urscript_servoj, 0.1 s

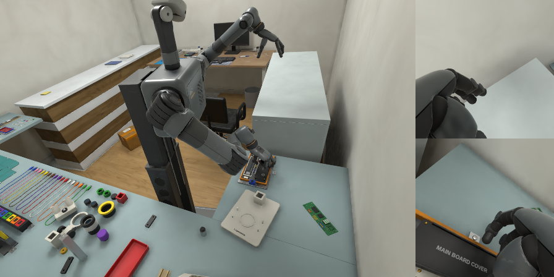R joints 48 9 -100 86 16 -91 128, 406 94 46, -1 -1 -100, 92 -38 -1, 37, tips 17 10 114, 27 82 115, 6 44 74, -13 40 66. L joints -17 76 51 126 85 -91 21, 428 456 525, 0 0 -100, -100 0 0, 96, tips 17 13 122, 29 -106 123, 6 -107 125, -18 -107 121. Torso joints 790. Base. Camera 386 -788 877, -24 78 -58, 97 20 -12
servoj([0.8383, 0.1554, -1.7419, 1.5063, 0.2794, -1.5898, 2.2372]) # right
rq_move(157) # right
set_thumb([0.017, 0.010, 0.114]) # right
set_index([0.027, 0.082, 0.115]) # right
set_middle([0.006, 0.044, 0.074]) # right
set_ring([-0.013, 0.040, 0.066]) # right
servoj([-0.2960, 1.3265, 0.8852, 2.1912, 1.4765, -1.5847, 0.3640]) # left
rq_move(0) # left
set_thumb([0.017, 0.013, 0.122]) # left
set_index([0.029, -0.106, 0.123]) # left
set_middle([0.006, -0.107, 0.125]) # left
set_ring([-0.018, -0.107, 0.121]) # left
set_torso([0.790])
set_base([0.000, 0.000, 0.0000])

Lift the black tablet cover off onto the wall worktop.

servoj([0.8339, 0.1503, -1.7465, 1.4920, 0.2759, -1.5801, 2.2385]) # right
set_thumb([0.017, 0.009, 0.114]) # right
set_middle([0.006, 0.044, 0.075]) # right
set_ring([-0.013, 0.041, 0.066]) # right
set_base([0.000, 0.000, 0.0004])
